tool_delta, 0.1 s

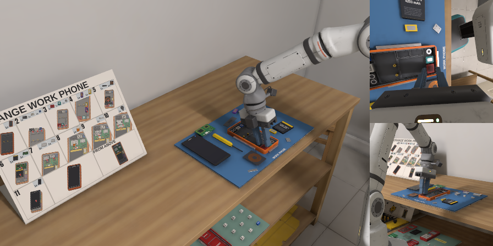R 261 733 934, 28 95 -16, 67 -31 -68, 24. Camera 775, 0 58 82, 100 0 0

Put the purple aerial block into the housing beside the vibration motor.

R501500498500500500500
